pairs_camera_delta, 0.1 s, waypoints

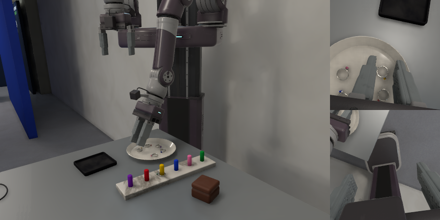R -163 -203 865, 3 96 29, -94 -7 32, 94. L -87 99 800, -35 94 -5, -65 -20 73, 28. Camera 366, -3 -96 -29

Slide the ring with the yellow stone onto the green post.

R: position x=+0 y=+0 z=+1 rotation rx=-0.1 ry=+0.0 rz=+0.0 | L: position x=-1 y=+13 z=+3
